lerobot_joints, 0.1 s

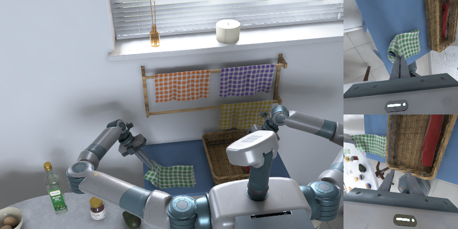R joints 81 48 -71 120 100 -75 72, 519 -107 168, 1 50 -86, -1 -86 -50, 45. L joints 90 61 -94 88 121 -77 14, 608 339 106, -8 -52 -85, -13 -84 53, 2. Torso joints 615. Base. Camera -752 312 1364, 81 -5 -58, -10 -99 -5
{"right_j1.pos": 81.1, "right_j2.pos": 47.9, "right_j3.pos": -70.7, "right_j4.pos": 120.4, "right_j5.pos": 100.0, "right_j6.pos": -75.0, "right_j7.pos": 71.9, "right_grip.pos": 35, "left_j1.pos": 90.3, "left_j2.pos": 60.6, "left_j3.pos": -93.8, "left_j4.pos": 87.6, "left_j5.pos": 121.0, "left_j6.pos": -77.1, "left_j7.pos": 13.9, "left_grip.pos": 1, "t1.pos": 614.7, "forward.pos": 0.0, "left.pos": 0.0, "turn_left.pos": 0.0}

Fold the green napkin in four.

{"right_j1.pos": 81.1, "right_j2.pos": 47.9, "right_j3.pos": -70.7, "right_j4.pos": 120.3, "right_j5.pos": 100.0, "right_j6.pos": -75.0, "right_j7.pos": 71.9, "right_grip.pos": 35, "left_j1.pos": 90.3, "left_j2.pos": 60.6, "left_j3.pos": -93.8, "left_j4.pos": 87.5, "left_j5.pos": 121.0, "left_j6.pos": -77.1, "left_j7.pos": 13.8, "left_grip.pos": 0, "t1.pos": 614.7, "forward.pos": 0.0, "left.pos": 0.0, "turn_left.pos": 0.0}
